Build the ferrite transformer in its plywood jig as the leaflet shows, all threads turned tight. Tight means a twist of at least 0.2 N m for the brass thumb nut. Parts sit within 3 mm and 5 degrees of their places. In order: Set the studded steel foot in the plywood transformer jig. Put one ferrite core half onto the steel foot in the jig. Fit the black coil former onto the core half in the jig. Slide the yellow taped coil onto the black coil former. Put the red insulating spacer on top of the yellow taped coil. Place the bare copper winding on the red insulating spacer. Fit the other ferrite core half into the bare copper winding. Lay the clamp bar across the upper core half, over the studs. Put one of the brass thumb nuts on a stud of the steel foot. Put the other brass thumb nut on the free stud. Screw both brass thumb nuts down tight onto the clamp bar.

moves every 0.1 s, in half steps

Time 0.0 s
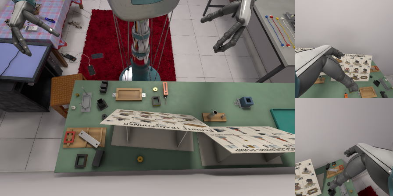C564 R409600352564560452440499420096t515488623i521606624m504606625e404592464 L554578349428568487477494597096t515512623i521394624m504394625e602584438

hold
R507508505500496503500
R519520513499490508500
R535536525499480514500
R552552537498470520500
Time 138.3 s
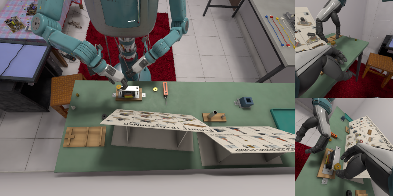C564 R470658345500600500594500465038t515521624i524573626m506574625e389619393 L483672377449582527546500589038t515479624i523427625m506426625e555648447

Rt500500501i500498500m500498500
R500502500t500501501i500499500
R500508500m500499500
R500518500t500503500i500498500m500498500
R500520500t500501500i501500500m500499500
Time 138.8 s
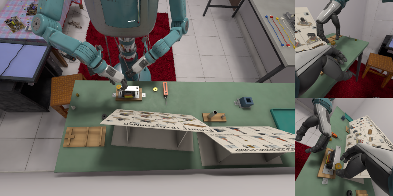C564 R470660345500600500594500465033t515522625i524570625m506571625e390620393 L483672377449582527546500589038t515479624i523427625m506426625e555648446

R500518500i500501500
R500516500i500501500
R500516500
hold
hold
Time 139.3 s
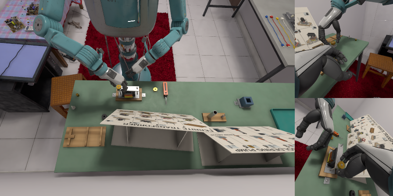C564 R470664345500600500594500465033t515523625i524571625m506570625e390621394 L483672377449582527546500589038t515479624i523427625m506426625e555648446

R500500500
hold
L504500499499500498500
L516498491496498493500
L535496483493498485500e510494494
L559492471488496474500
L580492461484494466500
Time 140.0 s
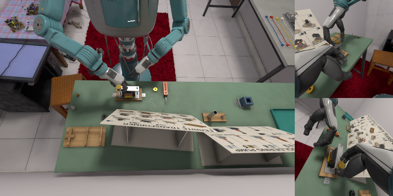C564 R470664345500600500594500465033t515523625i524571625m506570625e390621394 L491671374458588521545500590038t515479624i523427625m506426625e558646445

L593500452481492459500
L598508448479492457500
L589516447481492459500
L578522452484494463500
L557520462488496471500
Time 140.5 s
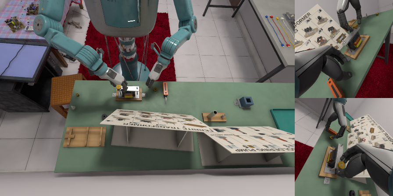C564 R470664345500600500594500465033t515523625i524571625m506570625e390621394 L515674360491600504538500592038t515479624i523427625m506426625e566641441

L538514473492496481500
L517506486495498491500
L505502496
hold
hold
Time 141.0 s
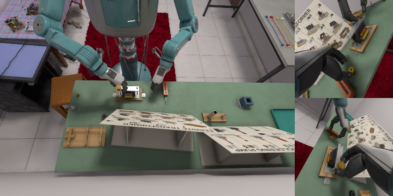C564 R470664345500600500594500465033t515523625i524571625m506570625e390621394 L521676356500600500537500593038t515479624i523427625m506426625e567641440

L500514497
L503530495
L502538496
L500536497
L500530500
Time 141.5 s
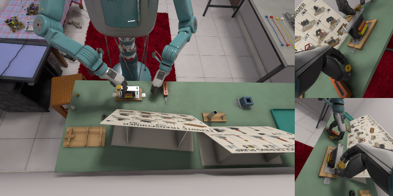C564 R470664345500600500594500465033t515523625i524571625m506570625e390621394 L521684355500600500537500593038t515479624i523427625m506426625e565642440

L498524501
hold
L500504500
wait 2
Lt500501500
Lt500498500i500502500m500503500
Lt500496500i500504500m500505500
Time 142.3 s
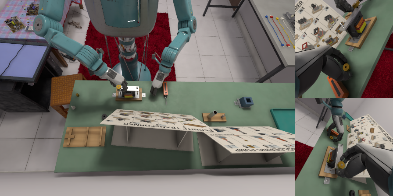C564 R470664345500600500594500465033t515523625i524571625m506570625e390621394 L521686355500600500537500593036t515479624i523428625m506428625e565642441

Lm500505500
Lt500496500i500504500m500505500
Lt500496500i500504500m500505500
Lt500496500i500504500m500505500
Lt500496500i500504500m500505500
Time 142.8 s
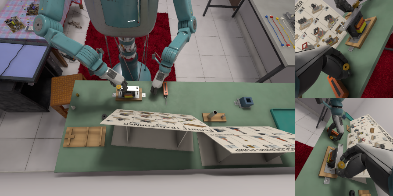C564 R470664345500600500594500465033t515523625i524571625m506570625e390621394 L521686356500600500537500593023t516473624i523434625m506436625e565642441

Lt500496500i500504500m500505500
Lt500496500i500504500m500505500
Lt500501500i500504500m500500499
Lt500498499i501500500m500502499
Lt500493498i500501499m500504498
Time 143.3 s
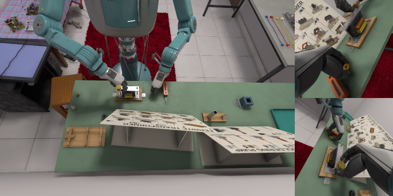C564 R470664345500600500594500465033t515523625i524571625m506570625e390621394 L521686355500600500537500593020t516473624i524438625m506438625e565642441

Lt501487497i499503499m500506498
Lt501485496i499506498m500507497
L500498500
L500492500
L500480500
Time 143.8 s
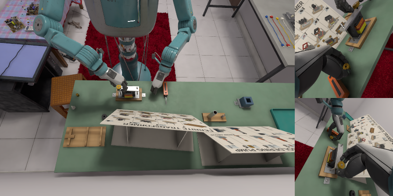C564 R470664345500600500594500465033t515523625i524571625m506570625e390621394 L521685356500600500537500593018t516471624i524438625m507438625e565642441

L500462500
L497444497500498500500
L482430492502490499500
L463422484503482500500
L439422478501470502500
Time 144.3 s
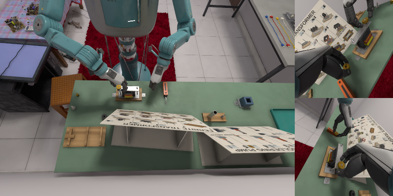C564 R470664345500600500594500465033t515523625i524571625m506570625e390621394 L516668353500600501528499596017t516471624i524438625m507438625e563641435

L424422473501460502500
L417422471500456500500
L418430472500458497500e407486422
L432464479499466498500e438480440
L452500483499474498500e469482463
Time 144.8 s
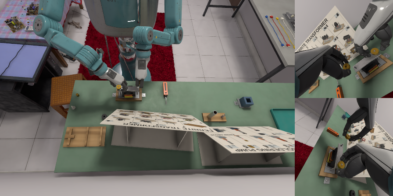C564 R470664345500600500594500465033t515523625i524571625m506570625e390621394 L497654347500600500493500600017t516471624i524438625m507438625e542640417

L477526491499486498500e499488483
L492530497e516492494
L500522500e518498500
L500508500
hold
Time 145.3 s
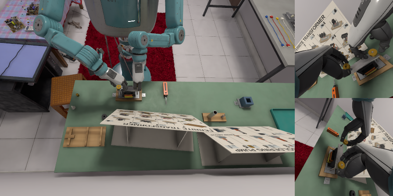C564 R470664345500600500594500465033t515523625i524571625m506570625e390621394 L495659346500600500489500599017t516471624i524438625m507438625e543638415

hold
L500504500
L500508500
L500510500
L500508500
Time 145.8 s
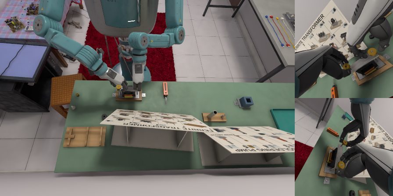C564 R470664345500600500594500465033t515523625i524571625m506570625e390621394 L494660346500600500489500599017t516471624i524438625m507438625e543639415

L500508500
L500508500
hold
hold
hold
L500508500
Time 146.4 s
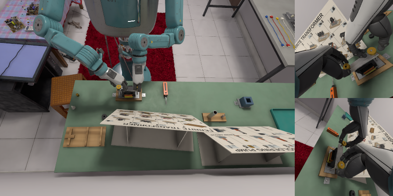C564 R470664345500600500594500465033t515523625i524571625m506570625e390621394 L494661346500600500489500599017t516471624i524438625m507438625e543639416

L500514500
L500516500
L500510500
hold
L500502500
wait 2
Rt500504500i500497500m500497500 Lt502488497
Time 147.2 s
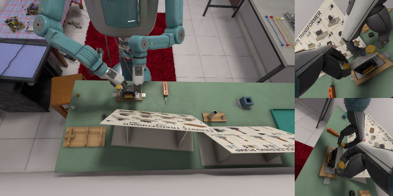C564 R470664345500600500594500465033t515523625i524571625m506570625e390621394 L495664346500600500489500599017t516471624i524438625m507438625e543640417

Rt500506500i500495500m500495500
Ri500495500
Rt500505500i500495500m500495500 Lt501489497m499506498
Rt500504499i500498500m500498500
Rt501514496i499494498m500495498
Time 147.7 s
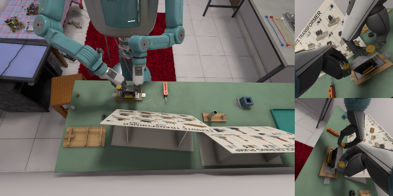C564 R470664345500600500594500465020t516529625i524565626m506564625e390621394 L495664346500600500489500599017t516471624i524438625m506439625e543640417

Rt501518494i499493497m500494497
Rm500494497
R503498500500506500500t501517494i499493498 L500500500500506500500
R503498500500542500500t502519493i498491497m500493497e503522516 L500500500500542500500t501490498
R503500500500584500500 L500500500501584502500i499505499m501505499
